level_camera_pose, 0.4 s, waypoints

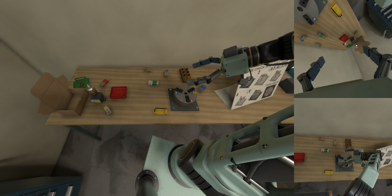R 200 317 340, -73 63 27, -44 -13 -89, 138. Base. Camera 1516, 0 84 55, 100 0 0
R550579335427563527456487411138 B500500500

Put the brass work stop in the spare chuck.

R571589341450582526473514405138
